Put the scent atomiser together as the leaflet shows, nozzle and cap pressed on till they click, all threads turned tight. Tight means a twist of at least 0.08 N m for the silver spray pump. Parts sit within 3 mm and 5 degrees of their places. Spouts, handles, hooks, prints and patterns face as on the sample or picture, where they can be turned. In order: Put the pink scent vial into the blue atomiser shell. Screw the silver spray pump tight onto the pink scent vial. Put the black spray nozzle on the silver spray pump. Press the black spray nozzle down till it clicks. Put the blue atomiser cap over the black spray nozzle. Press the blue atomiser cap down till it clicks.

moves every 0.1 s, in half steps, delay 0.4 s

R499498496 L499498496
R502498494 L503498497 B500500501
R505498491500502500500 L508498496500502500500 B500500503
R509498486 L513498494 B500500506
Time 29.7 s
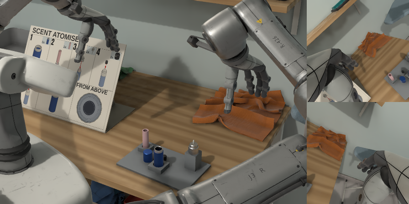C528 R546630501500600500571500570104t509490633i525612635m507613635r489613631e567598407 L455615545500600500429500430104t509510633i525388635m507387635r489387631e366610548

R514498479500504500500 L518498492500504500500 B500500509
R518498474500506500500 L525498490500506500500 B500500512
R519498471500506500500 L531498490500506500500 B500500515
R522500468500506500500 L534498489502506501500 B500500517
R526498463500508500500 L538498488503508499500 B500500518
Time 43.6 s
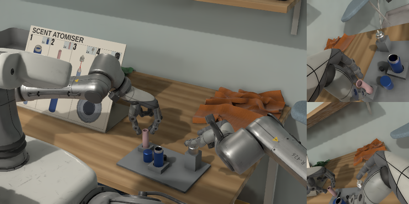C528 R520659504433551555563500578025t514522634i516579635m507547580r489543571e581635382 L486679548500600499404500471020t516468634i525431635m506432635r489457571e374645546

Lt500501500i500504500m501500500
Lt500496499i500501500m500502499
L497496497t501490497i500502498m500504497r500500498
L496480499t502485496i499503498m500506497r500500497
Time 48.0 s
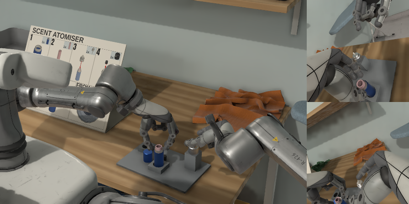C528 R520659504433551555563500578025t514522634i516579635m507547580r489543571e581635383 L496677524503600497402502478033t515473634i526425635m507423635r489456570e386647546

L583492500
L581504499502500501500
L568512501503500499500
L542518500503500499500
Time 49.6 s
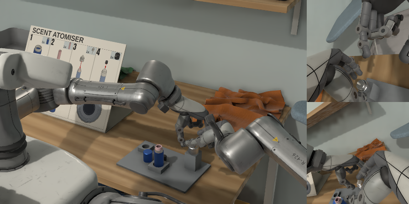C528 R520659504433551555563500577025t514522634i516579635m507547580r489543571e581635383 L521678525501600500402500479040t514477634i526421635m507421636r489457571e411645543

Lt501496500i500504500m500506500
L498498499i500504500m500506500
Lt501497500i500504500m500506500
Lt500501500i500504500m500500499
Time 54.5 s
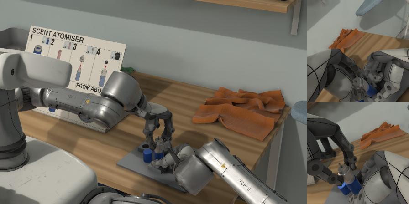C528 R497689524434551555564500577020t514525634i516576635m507547580r489543571e570672410 L496677525502600500425501434022t515470634i526431635m507432635r489454560e397645546

Rt501504500i500496500 Lt498490498i499503499
Rt500499500i500495500 Lt498490498
Rt501512497i502488497m500500499r500500499 L498500499500514500500t498491498m500504499
Rt502525492i504476491m500500497r500500497 L498500499500538500500t498491498
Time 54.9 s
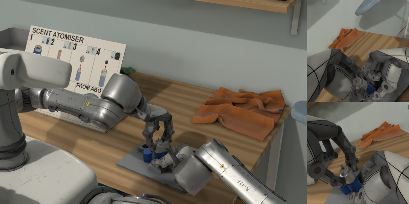C528 R497689524434551555564500577014t515529634i516571635m507547580r489543571e570672410 L496678524502600501425502434022t515470634i526431635m507432635r489454560e397646546

Rt504536485i506467484m500500496 L498500499500564500500t498490497i500504499
Rt504535486r500500497 L498500499500590500500t498489497m500505498
Rt504536485i506467484m500500497r500500497 L498500499498606499500t498489497
Rt504536486i506467485m500500497r500500497 L498500499498610499500t498489498
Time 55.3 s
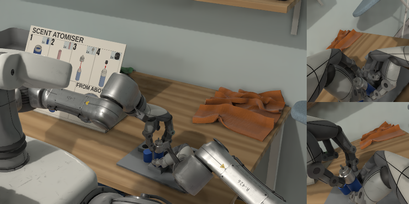C528 R497689524434551555564500577011t515530634i517569635m507547579r489544570e570672411 L496678524501600500417501444022t515470634i526431635m507432635r489454560e394645546

Rt504536485m500500497r500500497 L497500501498608499500t498489498
Rt504536485m500500497r500501497 L500500500498608499500t498490498
Rt504536485m500500497r500501497 L501500498498608499500t497490497
Rt504536485m500500497r500501497 L501500498498610499500t497490497
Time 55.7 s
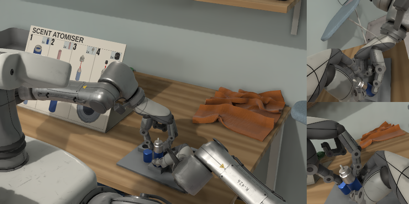C528 R497689524434551555564500577010t515531634i517568635m507547575r489544566e570672411 L496678524500600500401500514022t515469634i526431635m507432635r489454560e386639547

Rt504536485m500500497r500501497 L499500497498600499500t499495499i499502499m500503499
Rt504536485m500501497 L499500497497580501500t500500501i500501500m500501500
Rt504536485r500501499 Lt500501500i500499500m500499500
Rt504536485m500501498r500501499 L499498497501486503500
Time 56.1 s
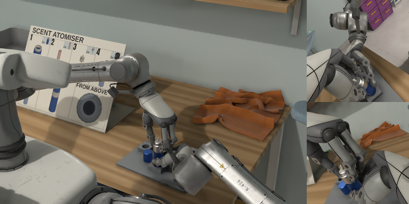C528 R497689524434551555564500577010t515531634i516568635m507547571r489545563e570672411 L496678525500600500442500581022t515469634i526431635m507432635r489454560e397638547

Rt504536485 L496498499502442501500t500501500i500499500m500499500
Rt504536485 L494498498502410501500t500501500i500499500m500499500
Rt504536485 L496498499502394501500t499504500i500496500m500496500e413484511
Rt504536485 L496496499501392498500t500503500
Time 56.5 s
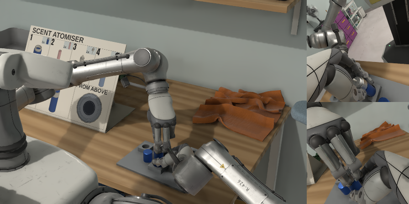C528 R497689524434551555564500577011t515531634i516568635m507548568r489546560e570672411 L496678524499600499461500592025t515471634i526430635m507430635r489454560e405638545

Rt504536485 L497496497501392498500i500498500
Rt504536485 L499496496501392498500i500499500r500502505
Rt504536485 L500496494501392496500i499499500m500499500r500501506
Rt503536485 L499496496503390497500r500501506
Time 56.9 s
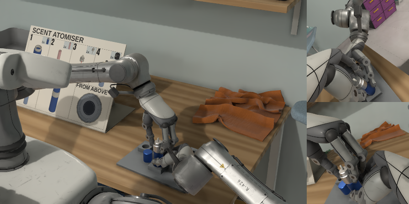C528 R497689524434551555564500577011t515531634i516568635m507548567r489546560e570672410 L495678525498600500408498539032t515474634i526426635m507426635r489454560e389635548

Rt503536485 L501496496503402497500t501495500i499503500m500503500r500501507
Rt503536485 L501496496503420499500t501494500i500504500m500505500
Rt503536485 L501498498503462499500i500504500
Rt503536485 L499498497503514499500t501495500i500504500m500505500
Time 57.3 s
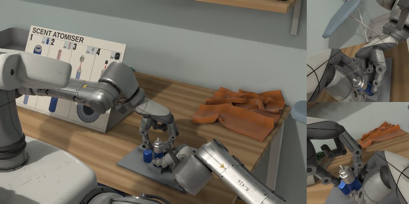C528 R497689524434551555564500577011t515531634i516568635m507548567r489546560e570672410 L496678524499600500408499460033t514474634i526425635m507425635r489455567e388638548

Rt503536485 L496500499500558500500t500500499i500504500m500505500
Rt503536485 L496500499499590502500t500499500i500499500m500501500
Rt503536485 L498498499500604500500t501494499i500501500m500502499r500500499
Rt503536485 L498498499498606499500t501489498i499502499m500503498r500500497
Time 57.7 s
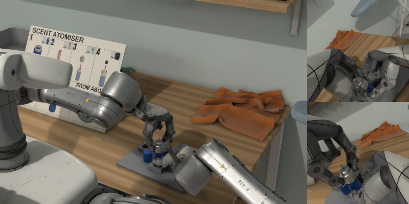C528 R497689524434551555564500577011t515531634i516568635m507548567r489546560e570672411 L496678524500600500414500449024t515470635i526429635m507430636r489456571e393640547

Rt503536485 L497498501498606499500t501487497i499506499m500505498
Rt503536485 L499496502498606499500t501489497i499506498r500500497
Rt503536485 L501496498498608499500t501489497i499507498m500507498r500500497
Rt503536485 L501496496498610499500t501489497r500500497
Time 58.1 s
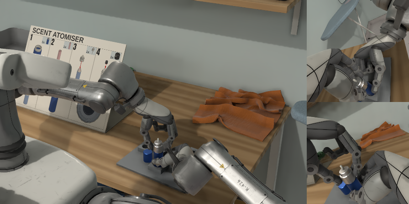C528 R497689524434551555564500577011t515531634i516568635m507548567r489546560e570672410 L495678524499600501403499523022t515468634i526429636m507430635r489456569e385634548

Rt503536485 L499496496498600499500t500494499i500504500m500504499r500500499
Rt503536485 L499496497497582501500t500499500i500500501m500500499r500500502
Rt503536485 L499496497499544502500t500501500i500499500m500499500
Rt503536485 L499498497499492502500i500499500m500499500
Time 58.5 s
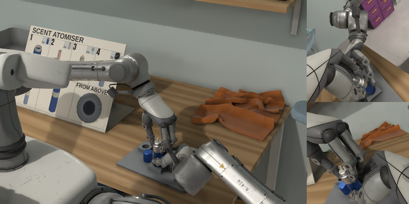C528 R497689524434551555564500577011t515531634i516568635m507548567r489546560e570672411 L496678525501600501448500586022t515468634i526429635m507431635r489456566e396634547

Rt503536485 L497496497500446500500i500499499m500499500
Rt503536485 L496498499502412501500t500501500i500498500m500499500
Rt503536485 L496498499500396500500t499504500i500496500m500496500e416480510
Rt503536485 L496498499501394498500i500496500
